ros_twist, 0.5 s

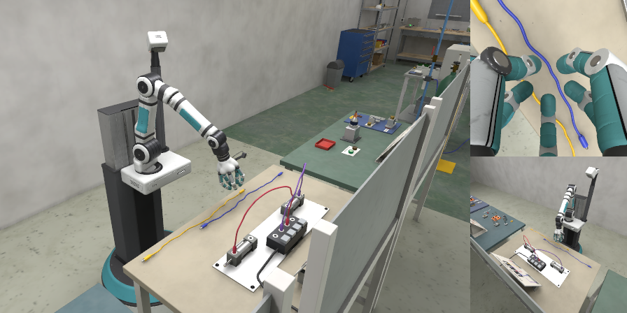R 525 151 122, 28 20 -94, 21 -97 -15, 35, tips 0 -26 147, 25 -8 147, 15 21 146, -15 20 146, -25 -8 147. Base. Camera 1399 -951 1009, -55 69 -46, 77 64 3

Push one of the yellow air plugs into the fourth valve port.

twist: {linear: {x: -0.096, y: 0.165, z: -0.061}, angular: {x: 0.09, y: 0.15, z: -0.28}}
gripper: {position: 0.036}
thumb: {thumb_x: 0.000, thumb_y: 0.000, thumb_z: 0.000}
index: {index_x: 0.000, index_y: 0.000, index_z: 0.000}
middle: {middle_x: 0.000, middle_y: 0.000, middle_z: 0.000}
ring: {ring_x: 0.000, ring_y: 0.000, ring_z: 0.000}
little: {little_x: 0.000, little_y: 0.000, little_z: 0.000}
cmd_vel: {linear: {x: 0.000, y: 0.000}, angular: {z: 0.000}}
